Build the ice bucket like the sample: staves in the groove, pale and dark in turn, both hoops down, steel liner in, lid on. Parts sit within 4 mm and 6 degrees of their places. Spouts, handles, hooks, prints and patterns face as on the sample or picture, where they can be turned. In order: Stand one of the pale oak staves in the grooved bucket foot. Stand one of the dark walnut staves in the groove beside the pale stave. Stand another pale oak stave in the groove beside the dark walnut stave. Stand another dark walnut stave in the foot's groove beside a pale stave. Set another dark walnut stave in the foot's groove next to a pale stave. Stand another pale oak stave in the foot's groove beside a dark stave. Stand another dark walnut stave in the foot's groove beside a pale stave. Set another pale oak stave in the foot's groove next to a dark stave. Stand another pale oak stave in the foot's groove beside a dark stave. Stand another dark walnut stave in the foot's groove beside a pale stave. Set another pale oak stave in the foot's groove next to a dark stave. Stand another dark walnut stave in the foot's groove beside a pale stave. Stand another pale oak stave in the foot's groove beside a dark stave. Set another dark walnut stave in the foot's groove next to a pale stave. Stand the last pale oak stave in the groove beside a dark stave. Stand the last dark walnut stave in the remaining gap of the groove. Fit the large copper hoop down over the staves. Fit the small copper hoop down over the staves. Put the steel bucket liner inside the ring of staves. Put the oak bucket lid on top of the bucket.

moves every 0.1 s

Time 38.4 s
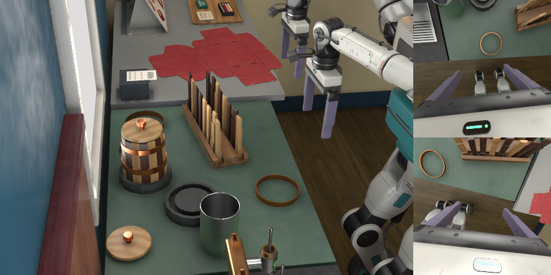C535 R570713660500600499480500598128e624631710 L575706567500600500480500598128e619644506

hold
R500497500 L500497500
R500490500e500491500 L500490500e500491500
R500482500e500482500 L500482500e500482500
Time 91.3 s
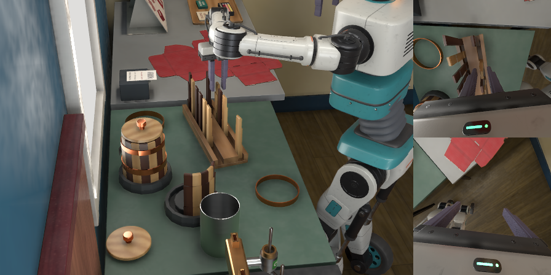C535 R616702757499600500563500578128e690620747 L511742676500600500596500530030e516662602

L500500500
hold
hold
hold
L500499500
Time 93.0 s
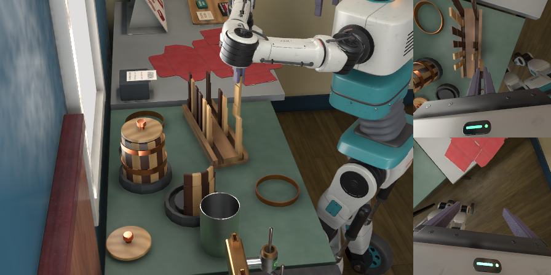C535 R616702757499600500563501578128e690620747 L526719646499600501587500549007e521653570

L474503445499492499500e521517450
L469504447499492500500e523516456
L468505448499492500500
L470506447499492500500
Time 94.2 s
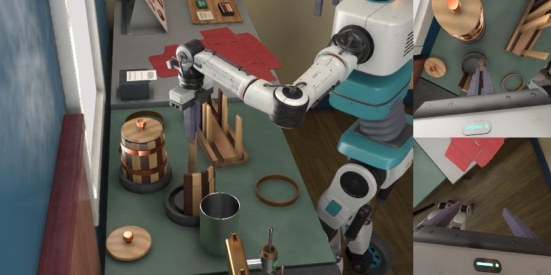C535 R616702757499600500563501578128e690620747 L489727576500600501565499576007e549671532

L476508449499493501500e505505497
L480507453499494501500e503502498
L487507460499494500500e504501498
L493506467499495500500e504503498
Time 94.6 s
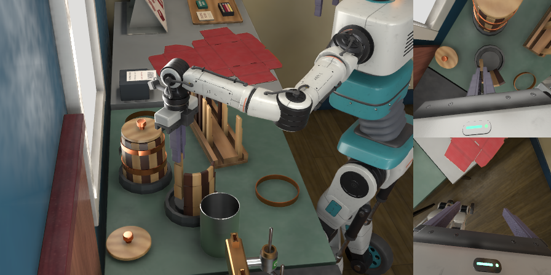C535 R616702757499600500563500578128e690620747 L480730556501600501557499582007e551673531

L496505476499497501500
L498503484
L500501492499499500500
hold
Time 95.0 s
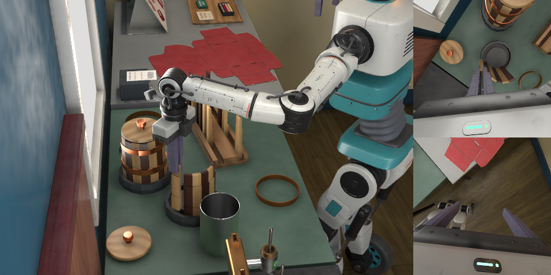C535 R616702757499600500563500578128e690620747 L479732548500600500554500584007e552674531

hold
L502504504
L504508507
L506509507
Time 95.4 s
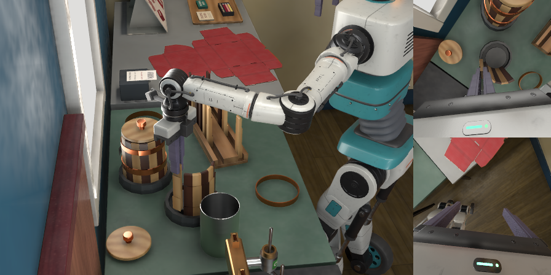C535 R616702757499600500563500578128e690620747 L480733549500600499554501584007e552674530

L506509507501499500500
L503508504
L501508501
L500510500
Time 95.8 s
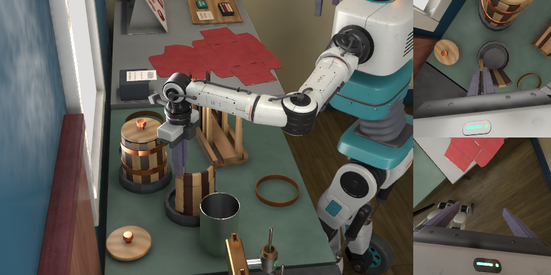C535 R616702757499600500563500578128e690620747 L482737551500600500553500585007e554674529

L500511500
L500509500
L500507500
hold
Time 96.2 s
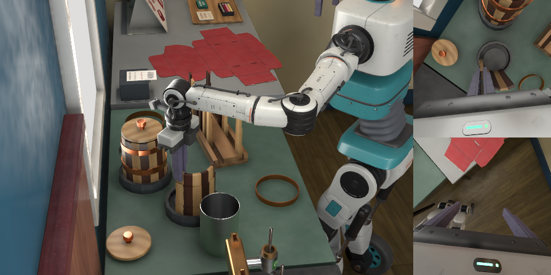C535 R616702757499600500563500578128e690620747 L482741551500600500553500585007e554674529

L500501500
hold
hold
L500500500500500500523
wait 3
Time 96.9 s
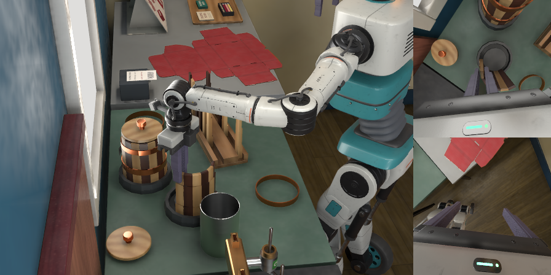C535 R616702757499600500563500578128e690620747 L482742551500600500553500585026e554674529

hold
hold
L500496500
L500490500
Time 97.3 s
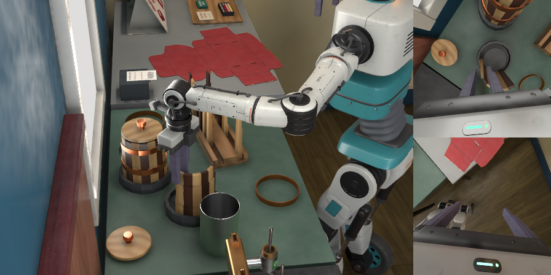C535 R616702757499600500563500578128e690620747 L482741551500600500553500585030e554674529

L500483501
L500476503500501500500
L501477511500502500500
L503485522500504500500
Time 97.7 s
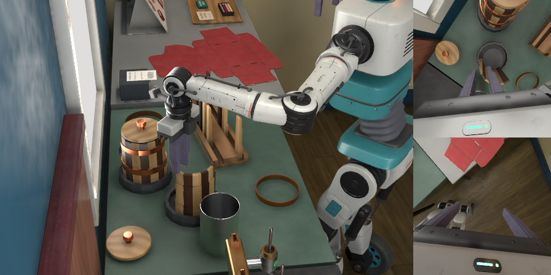C535 R616702757499600500563500578128e690620747 L482732553500600500555500584030e553674530

L504493535500507500500
L505498547500509500500
L506500556500510499500
L507501560500511499500
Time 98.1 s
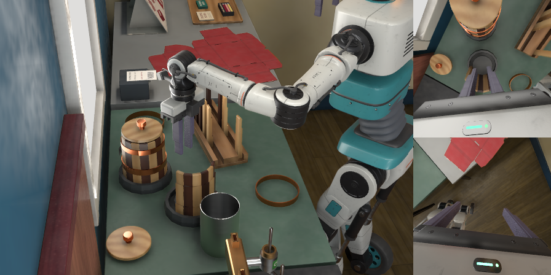C535 R616702757499600500563500578128e690620747 L485730573500600500565500576030e548671533

L508500560500511500500
L508500560501511500500
L507500561501512500500
L507500561501512500500e473485530
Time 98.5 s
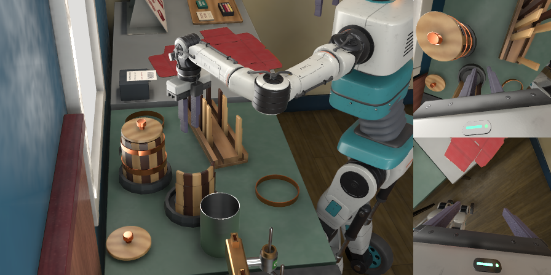C535 R616702757499600500563500578128e690620747 L488730600500600500577501563030e537667543

L506500561500511500500e473484533
L507499561501511500500e474485537
L507500560501511500500e476487540
L507500560501511500500
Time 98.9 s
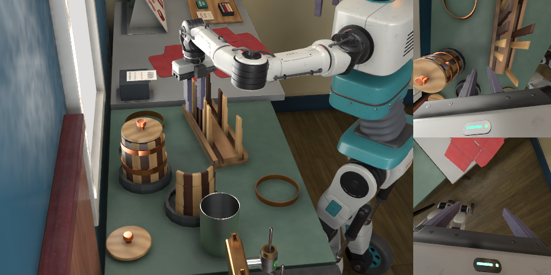C535 R616702757499600500563500578128e690620747 L492730626500600499587501549030e525660560

L507500559501511500500
L506500557501511500500
L506503550500510500500
L505507539500507500500e493497533
